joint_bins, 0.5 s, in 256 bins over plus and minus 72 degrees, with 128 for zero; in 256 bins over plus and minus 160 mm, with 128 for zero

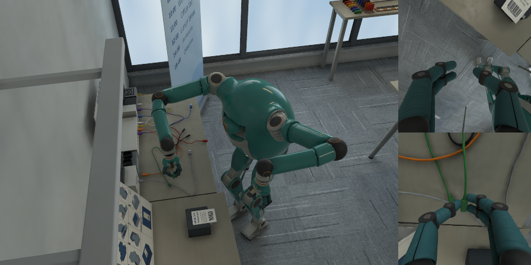R joints 96 48 -81 95 87 -78 -91, 494 -98 812, -3 1 -100, -93 37 4, 7, tips 0 -14 145, 12 10 146, -12 10 147. L joints 84 115 -61 122 -69 82 -60, 361 405 986, 1 -5 -100, 1 -100 5, 30, tips 0 24 145, 12 -23 146, -12 -23 146. Torso joints 432. Base. Camera 1098 1029 2312, -42 -59 -69, -79 61 -5

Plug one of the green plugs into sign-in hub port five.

129 137 128 135 130 133 137 0 128 128 128 128 128 128 128 128 128 128 128 129 128 128 128 128 61 128 128 128 128 128 128 128 128 128 127 128 128 128
